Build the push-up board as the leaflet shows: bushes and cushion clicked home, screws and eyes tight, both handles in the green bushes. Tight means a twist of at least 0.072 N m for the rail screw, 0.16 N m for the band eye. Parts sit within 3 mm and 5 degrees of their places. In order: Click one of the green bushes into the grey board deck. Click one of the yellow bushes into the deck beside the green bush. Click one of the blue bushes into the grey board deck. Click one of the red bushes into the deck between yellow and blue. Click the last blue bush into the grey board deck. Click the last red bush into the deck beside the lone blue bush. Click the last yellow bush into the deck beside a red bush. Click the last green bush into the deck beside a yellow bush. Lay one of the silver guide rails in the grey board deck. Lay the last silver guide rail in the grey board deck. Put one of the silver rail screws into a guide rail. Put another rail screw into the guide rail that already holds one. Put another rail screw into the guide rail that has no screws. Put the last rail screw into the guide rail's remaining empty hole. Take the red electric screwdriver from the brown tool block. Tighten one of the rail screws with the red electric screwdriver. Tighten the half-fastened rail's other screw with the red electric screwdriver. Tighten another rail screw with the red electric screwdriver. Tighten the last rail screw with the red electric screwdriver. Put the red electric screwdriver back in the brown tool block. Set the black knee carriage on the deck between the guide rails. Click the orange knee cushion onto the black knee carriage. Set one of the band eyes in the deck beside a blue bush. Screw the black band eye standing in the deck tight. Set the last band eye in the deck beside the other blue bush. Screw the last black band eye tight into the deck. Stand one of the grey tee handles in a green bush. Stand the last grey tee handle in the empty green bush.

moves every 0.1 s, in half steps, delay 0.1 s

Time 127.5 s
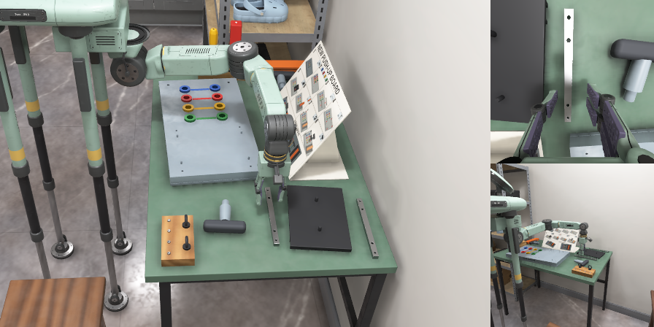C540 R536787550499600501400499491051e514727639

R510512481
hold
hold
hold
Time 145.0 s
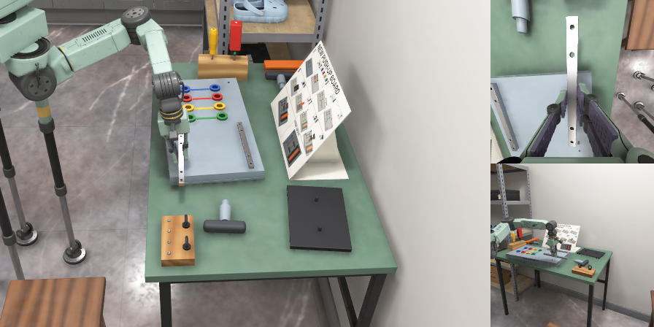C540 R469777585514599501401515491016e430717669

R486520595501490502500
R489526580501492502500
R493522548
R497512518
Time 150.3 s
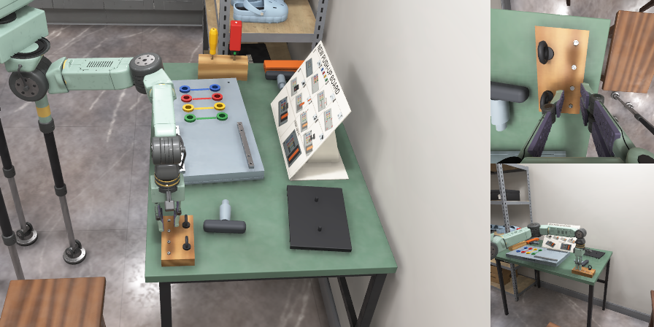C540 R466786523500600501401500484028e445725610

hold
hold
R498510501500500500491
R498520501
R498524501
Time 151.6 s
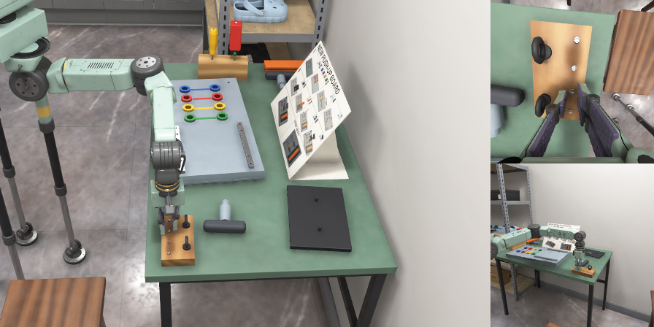C540 R466791523500600500401500483019e445727611

R500502500500500500491
R500502500500500500491
R500502500500500500495
hold
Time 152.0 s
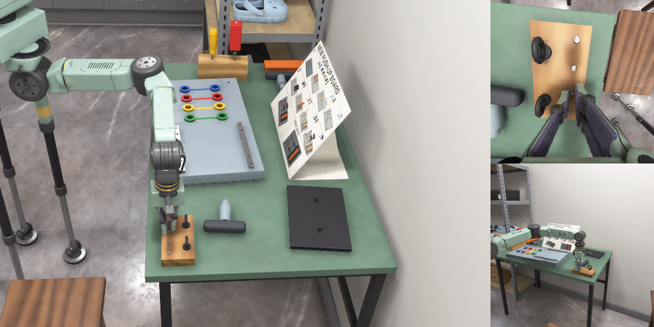C540 R466791523500600500401500483009e445727611

hold
R500496500500500500497
R500466500
R501436504
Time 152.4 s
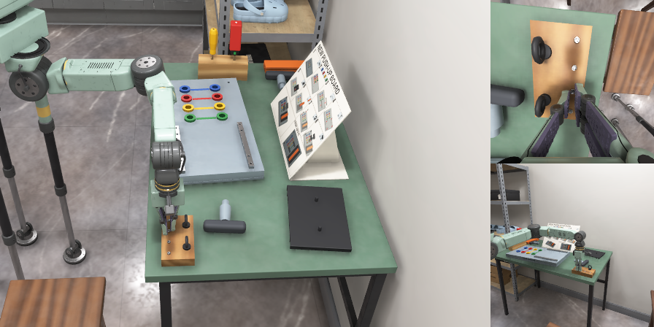C540 R466790523500600500401500483008e445727611

R500430528
R503448560
R507472586
R510486602e499498595
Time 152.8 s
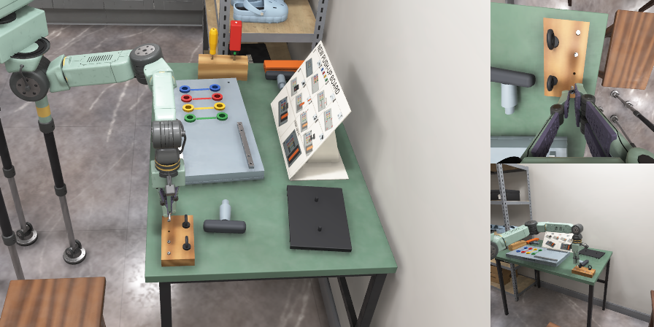C540 R466778531500600500401500483008e445721616

R508494606e495504599
R509496610e487500603
R508494609
R507494607
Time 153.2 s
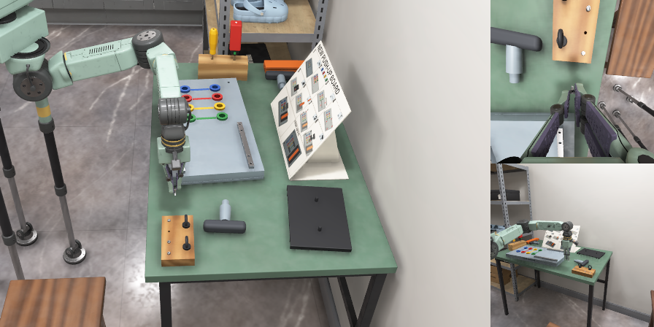C540 R468776552501600499401501483008e443721637

R508496609
R508498606
R506506597
R505512580
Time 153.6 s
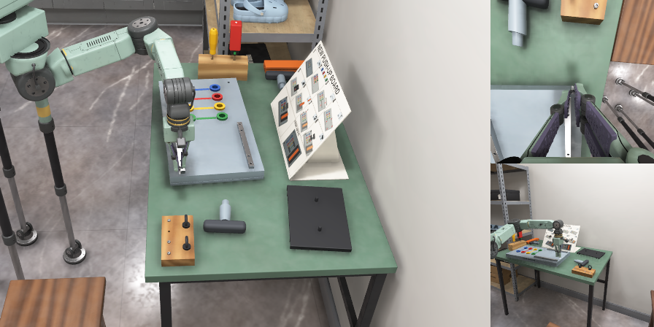C540 R470776574501600500401500483008e437720657

R503512547
R501508517
hold
hold
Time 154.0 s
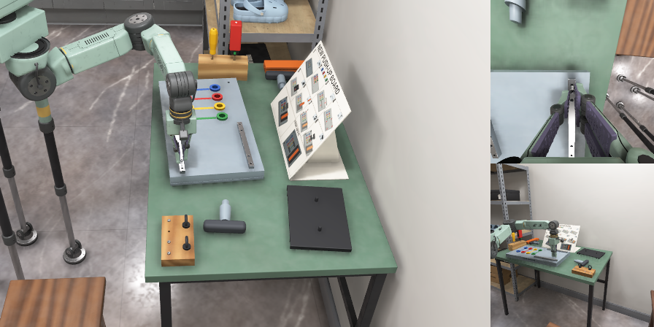C540 R470778583500600500401500483008e433722666

hold
R502504499
R502508499502500499500
R502512499
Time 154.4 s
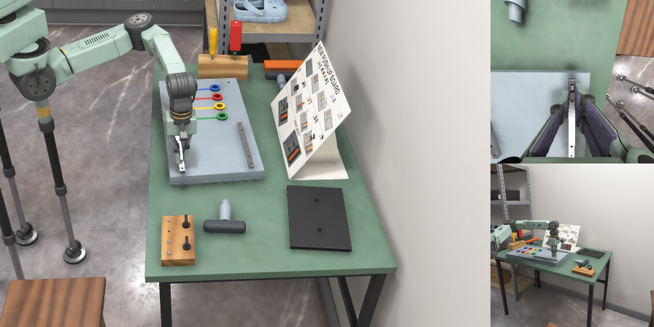C540 R470778583500600500401500483008e433722665

R502512499
hold
hold
hold
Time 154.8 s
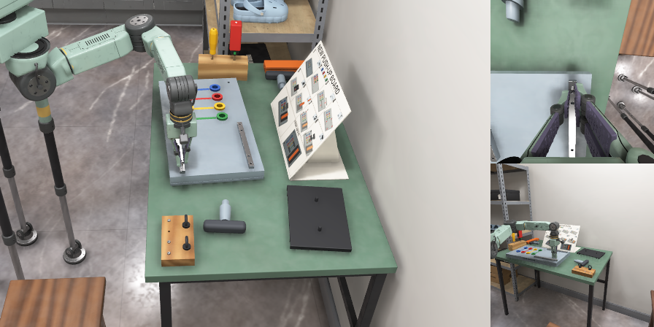C540 R470780583501600501401501483008e434722665

R498514501
R500526503
R501524502
hold
hold
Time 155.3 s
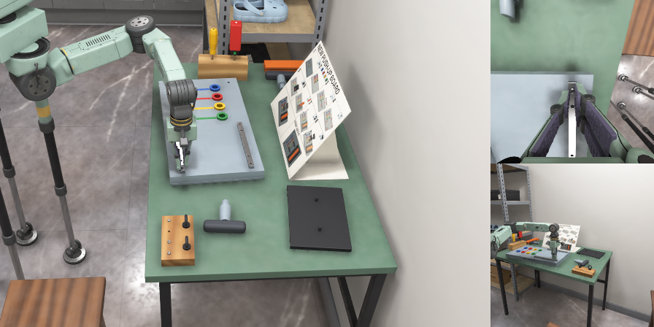C540 R470784583500600501401500483008e434724665

R500500500500500500511
hold
R500498500
R499494496
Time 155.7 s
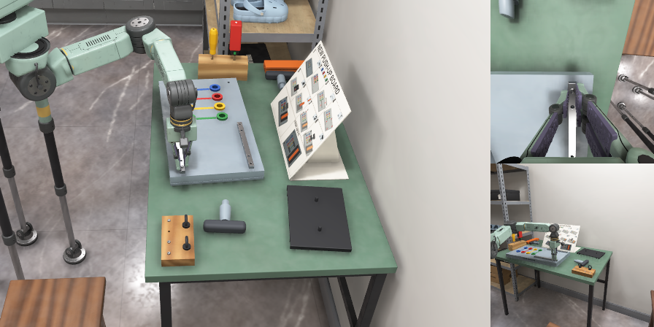C540 R470784583500600500401500483015e434724665

R498478476
R494468450
R491478418
R489498397
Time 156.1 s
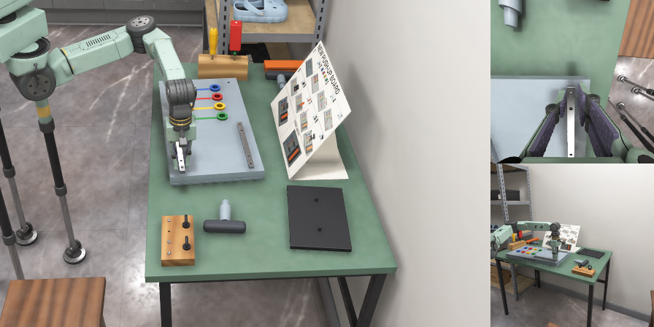C540 R470780578500600500401501483019e435722662

R488512387
R488512387
R487512385
R487514385498502501500
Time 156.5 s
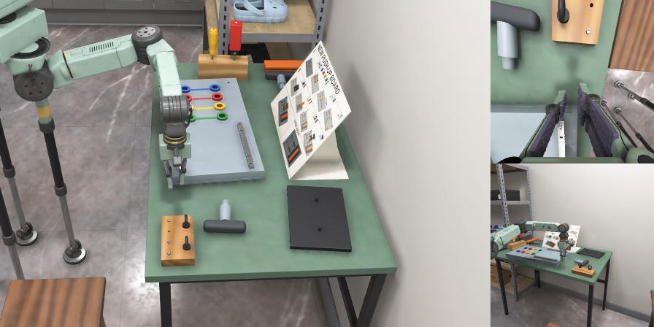C540 R468781556500600501401500483019e442722642

R489522400
R490526417
R494520450
R499512480
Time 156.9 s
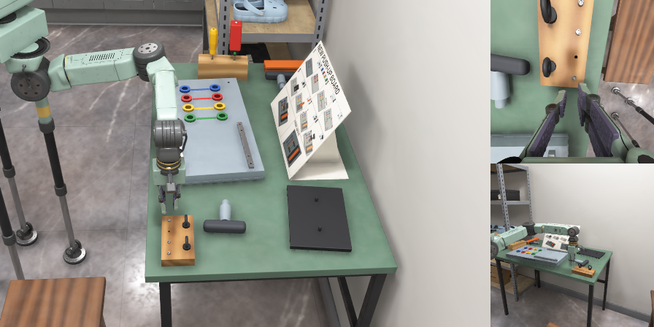C540 R465785535499600501401499484019e445724623

R502504499
hold
hold
hold
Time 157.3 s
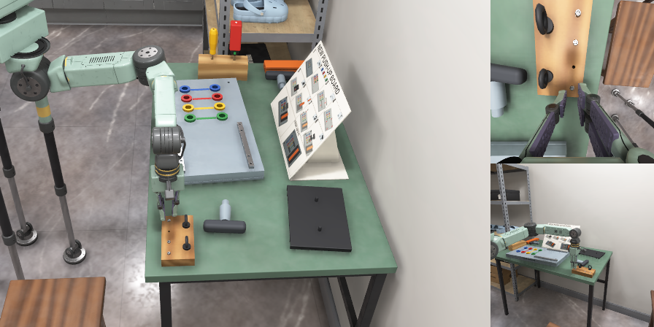C540 R465786533499600501401500484019e445725620

R500510500
R500520500
R500524500
R500518500
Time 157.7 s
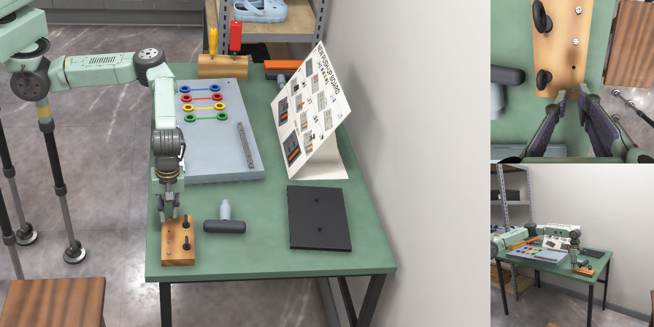C540 R465789533500600500401500484019e446726621

R498510501
hold
hold
R500502500500498500487
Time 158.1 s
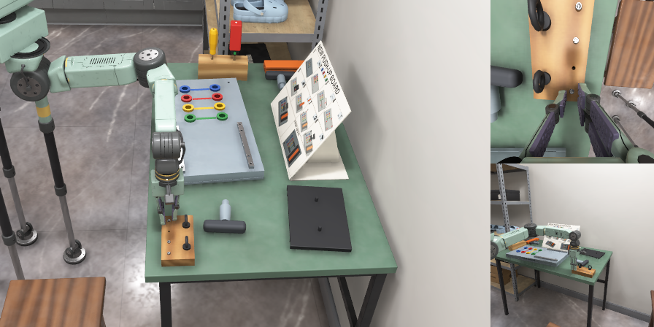C540 R465791533500600500401500484019e446727621

hold
R500502500500500500500
hold
hold
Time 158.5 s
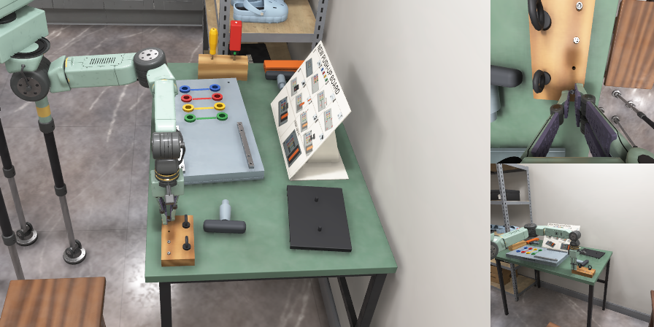C540 R465791533500600500401500484009e446727621

hold
R500482500
R500450500
R500432518
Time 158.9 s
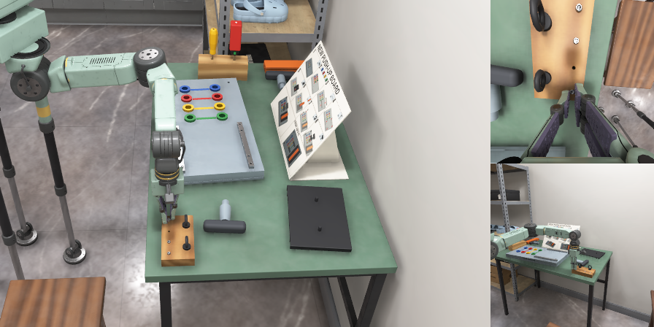C540 R465789533500600500401500484008e446727621

R499438548
R499462582
R498480603e487494600
R496494613
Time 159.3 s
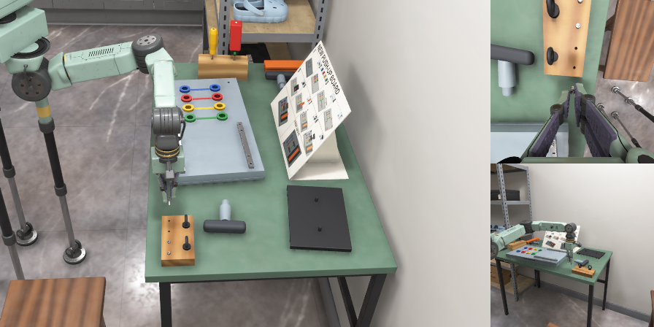C540 R465778544500600500401500484008e444720629

R496498616
R496498616
R496496616
R497498618
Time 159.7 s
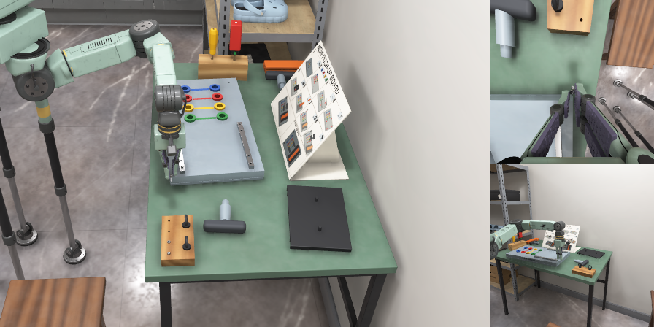C540 R464777568501600500401500484008e439720652

R497498615
R496498619
R494496617
R496496616
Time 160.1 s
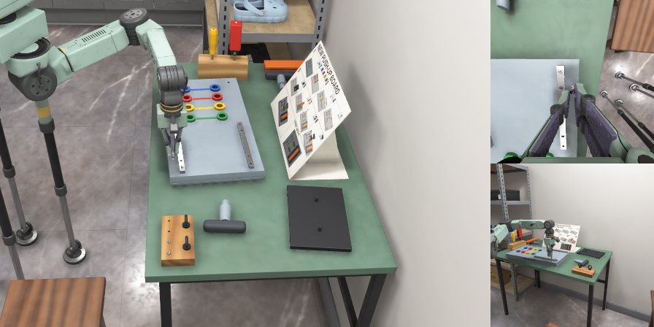C540 R463776595500600500401500484008e425721677

R497496615
R497496615
R496498616
R496504613
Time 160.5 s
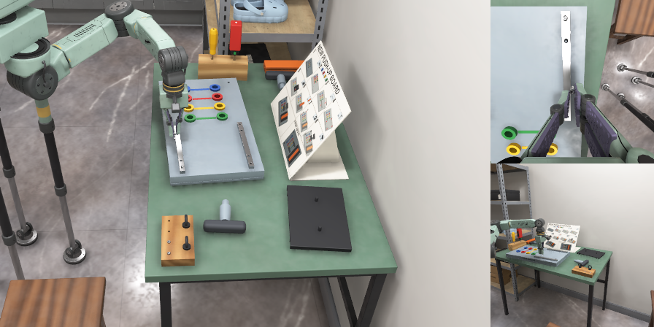C540 R462775615500600500401500484008e415723689

R497512602
R497514568
R500512534
hold
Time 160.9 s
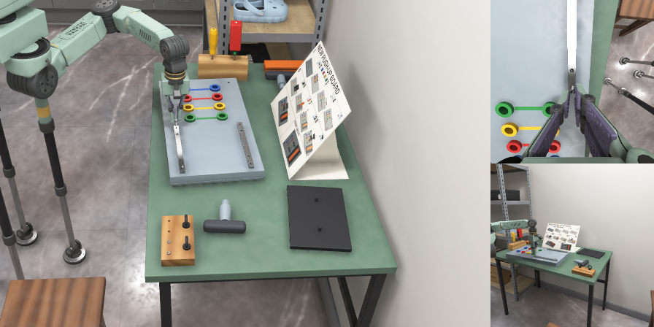C540 R462777633500600500401500484008e401726699

hold
hold
hold
R499504498502500499500
R499508498
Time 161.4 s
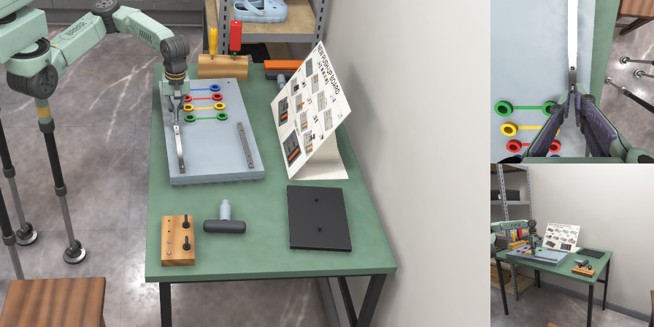C540 R462778633500600500401500484008e401726699

R499512498
R500512500
hold
R500502500
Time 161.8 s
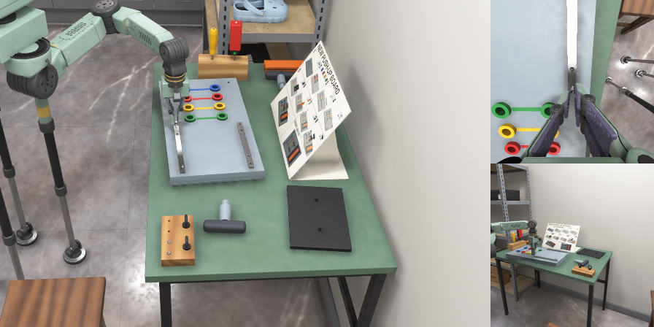C540 R462780633500600501401500484008e401727699

hold
hold
R500514500
R500526500
R501522502
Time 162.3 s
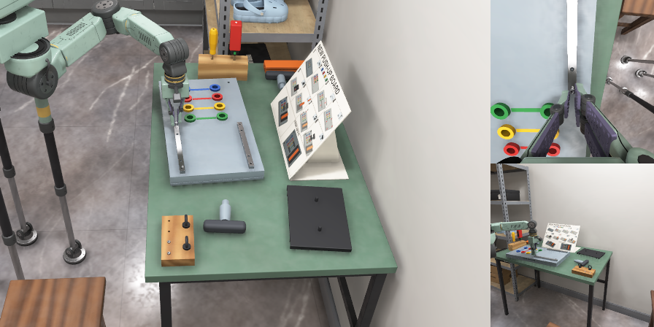C540 R462781633500600501401501484008e401727699

hold
R500502500
hold
R500502500500500500511
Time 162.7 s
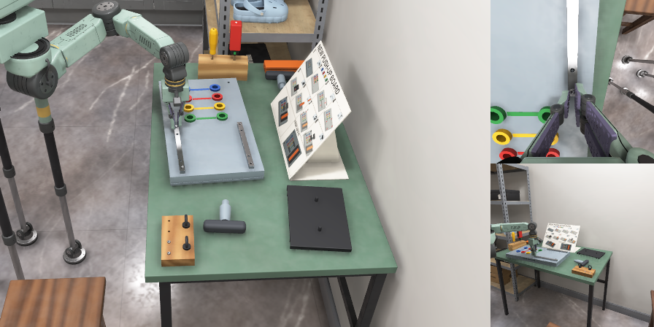C540 R462784633501600501401501484008e401729700

R500500500
hold
R500496500
R499494496
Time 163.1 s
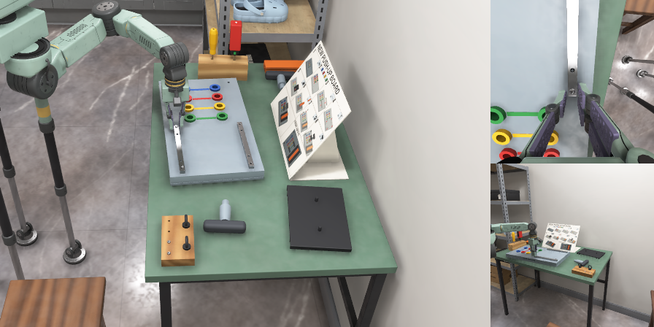C540 R462784633501600501401501484019e401729700

R496478477
R491464450e529486481
R487472419
R486492397
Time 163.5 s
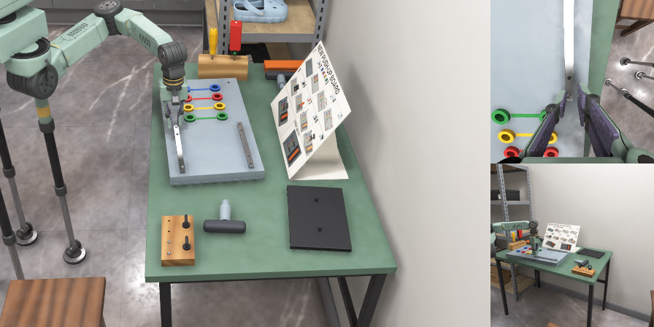C540 R461779627501600501401501484019e403727698

R484506385
R484506382
R486506384
R487504385
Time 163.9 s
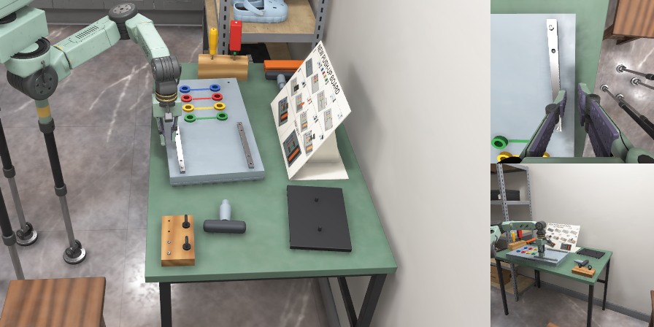C540 R457779603501600501401501484019e417724686

R491506387
R493506386
R498506386
R503504385
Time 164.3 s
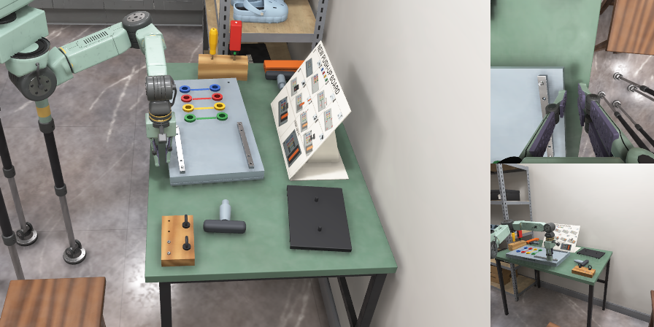C540 R456781580500600501401501484019e431722669

R508504383497500500500
R511506386
R516506389
R519504387
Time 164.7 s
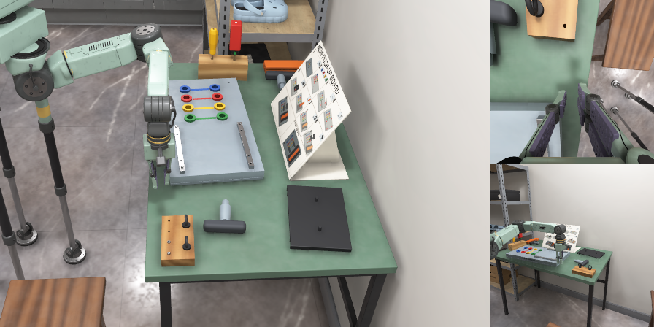C540 R457782556500600501401500483019e441721648

R524506386
R527506386
R528506387
R526506389
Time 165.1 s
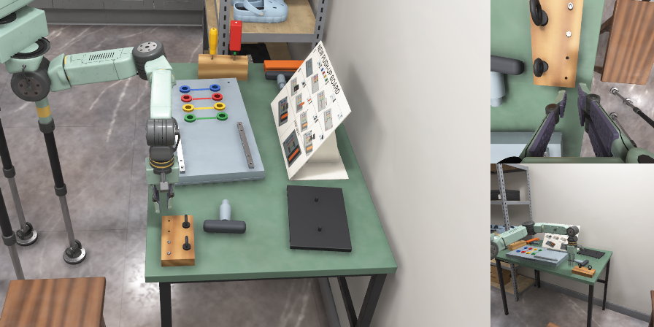C540 R462783533500600501401500483019e445723624

R524514398
R521522417
R516520450
R509512482
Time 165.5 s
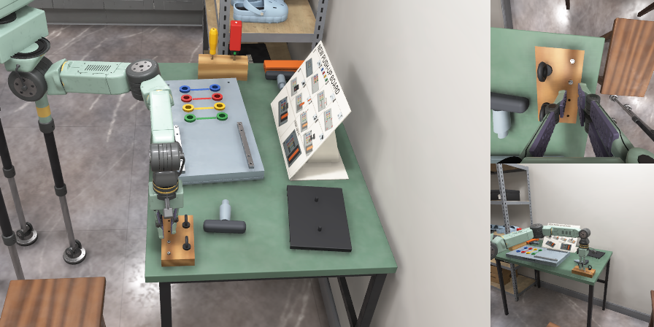C540 R466786513500600501401500483019e443726602

hold
hold
hold
hold
R500510500
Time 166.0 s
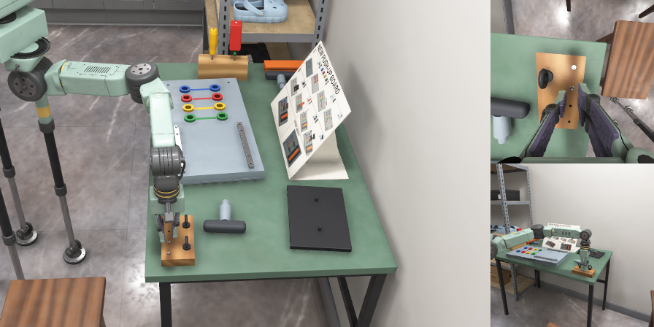C540 R467787513500600500401500483019e443727600

R500518500
R500522500
R501518502
R501512502
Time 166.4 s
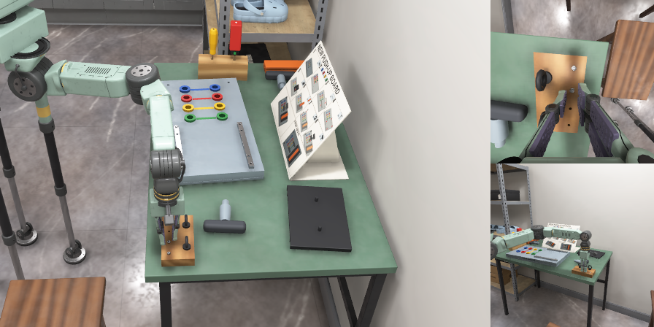C540 R467789513500600500401500483019e443728600

hold
hold
R500502500501500502487
hold
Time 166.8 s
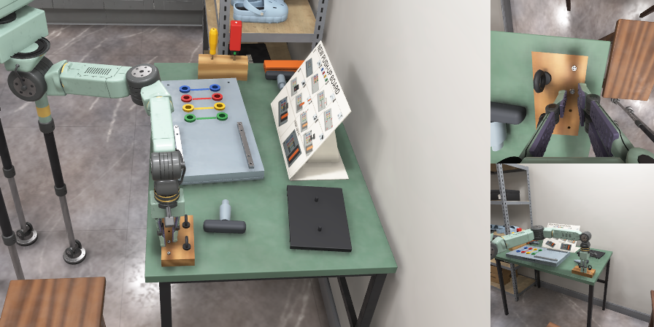C540 R467791513500600500401500483019e443729600

hold
hold
hold
hold
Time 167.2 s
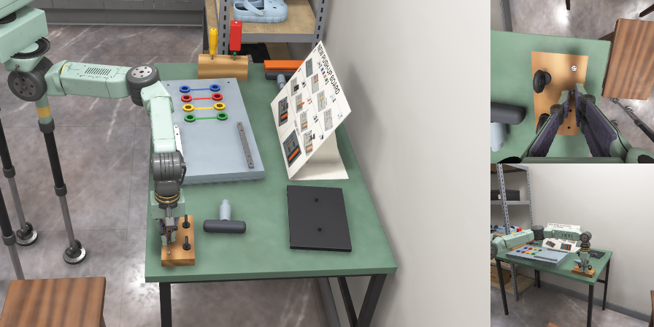C540 R467791513500600501401500483008e443729600

R500482500
R500450500
R507424505
R516414516
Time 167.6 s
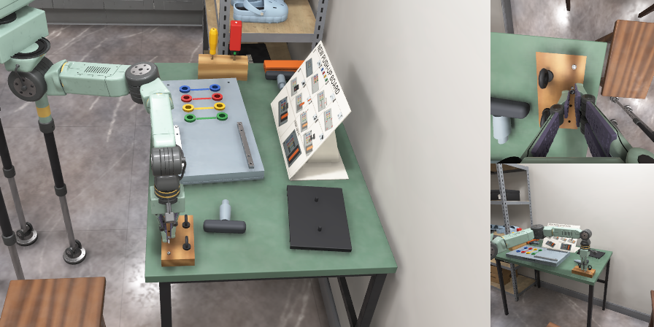C540 R467784513500600501401500484008e443727600

R540432535
R563462556
R583488574500500500500
R590500581
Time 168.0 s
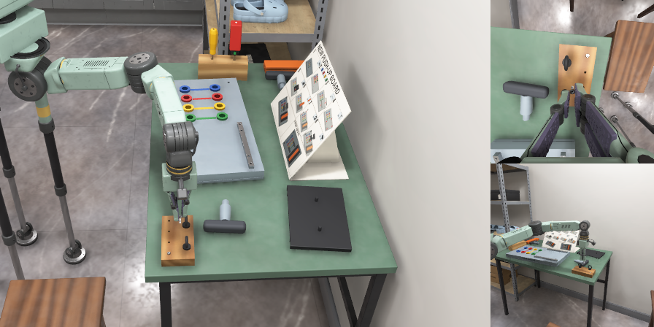C540 R476773521500600500401500484008e443721603

R587502581
R584504584
R578504586
R575504591
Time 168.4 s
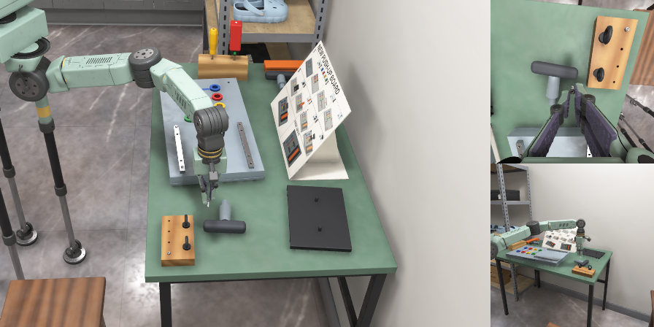C540 R494773538500600500401500484008e444722612

R570504595
R563504599
R558504603
R553502607
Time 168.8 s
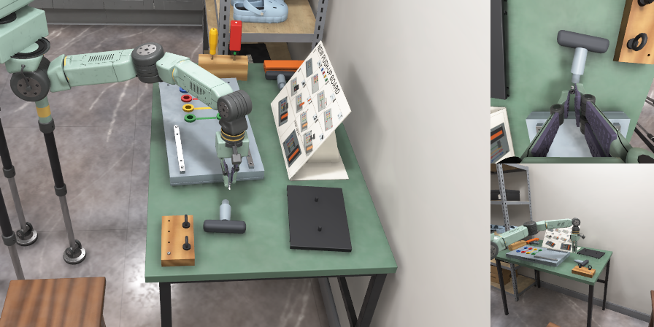C540 R508774558499600500401500484008e445723621

R548502606
R544504607
R541510601
R539516596
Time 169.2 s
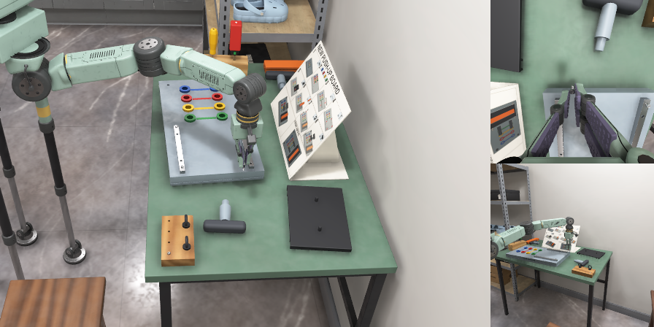C540 R518775580500600500401500484008e445724631

R526518565
R513514531
hold
R500502500
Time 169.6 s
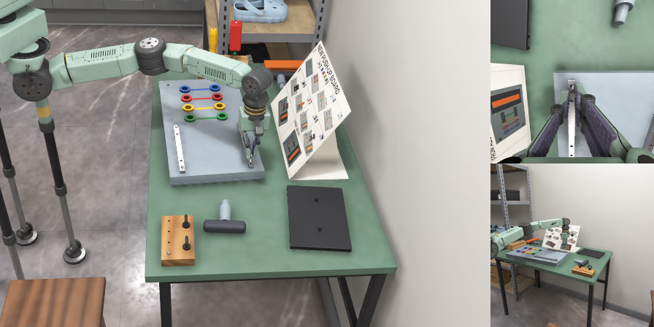C540 R522778592500600500401500484008e444726636

hold
hold
hold
R500504500
R501508502500500497500
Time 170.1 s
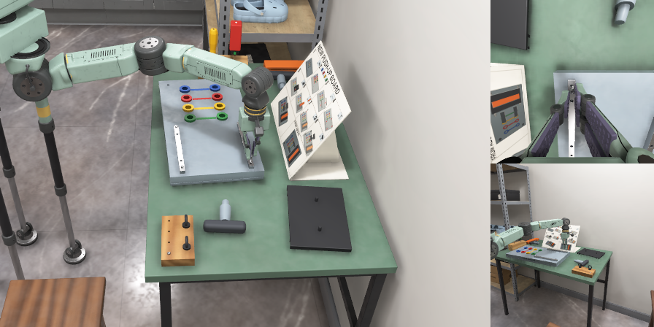C540 R522778592500600500401500484008e444726636

R501512502
R501510502
R502506499
hold
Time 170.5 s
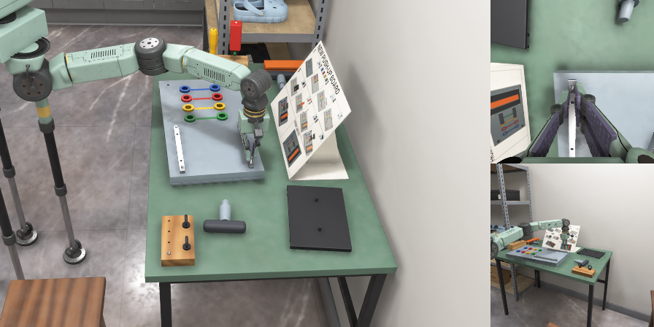C540 R523780592501600501401501484008e444726637

hold
hold
R499516498
R499528498
R500524500
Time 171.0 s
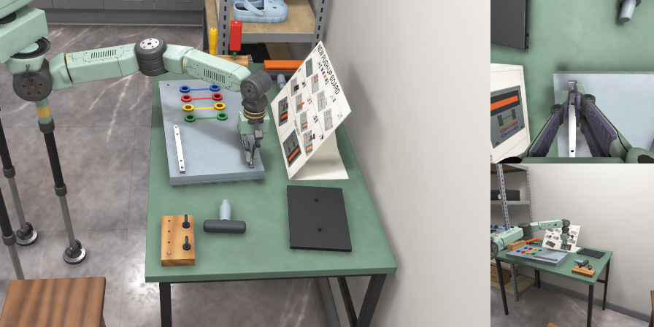C540 R523782592501600500401501484008e444727637

R500508500
hold
hold
R500500500500500500511
hold
